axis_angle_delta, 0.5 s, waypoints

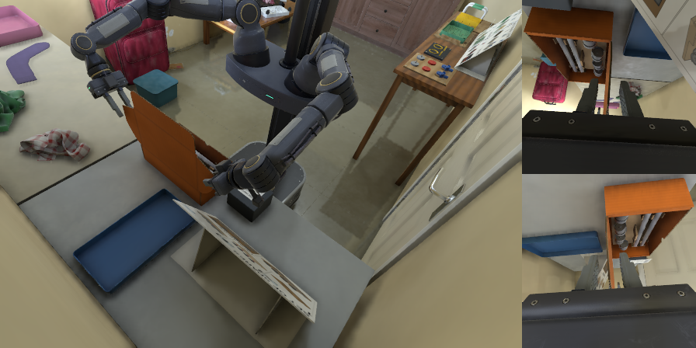R 649 -208 201, 0 71 -71, -100 0 0, 30. L 650 210 202, 0 -71 -71, 100 0 0, 30. Base. Camera 1028 587 868, -56 -33 -76, -63 77 13

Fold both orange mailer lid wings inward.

right position: 0.0 1.3 -1.3; rotation: -0.70 -0.03 0.72 0.1
left position: 0.0 -1.3 -1.4
base: 0.0 0.0 0.0
